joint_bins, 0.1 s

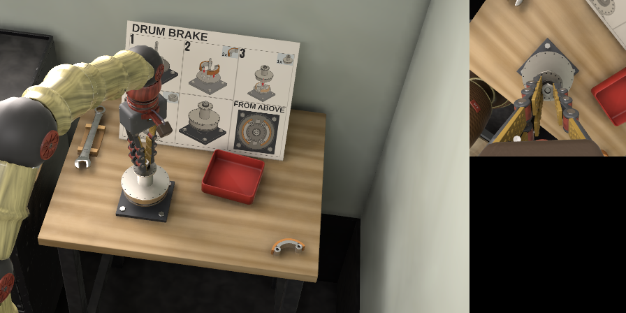R joints -6 6 28 85 0 60 -63, 598 64 149, 0 0 -100, 94 -35 0, 17. Torso joints 103. Base. Camera -323 -588 1447, 60 28 -75, 49 -87 7

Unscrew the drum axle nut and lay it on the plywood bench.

128 128 128 128 128 128 88 21 128 128 128 128
